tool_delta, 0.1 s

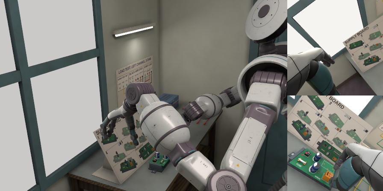R 128 811 1526, -4 100 5, -89 -6 45, 15, tips 23 34 153, 23 84 155, 9 55 84. L -112 563 1122, 0 100 0, 85 0 -53, 119, tips 21 14 152, 30 -130 154, 6 -130 154. Base. Camera 905, -1 32 95, 100 3 0

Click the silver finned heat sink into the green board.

R454508480500500507501t500499500i500500500m500500505 L501500500 B500500500
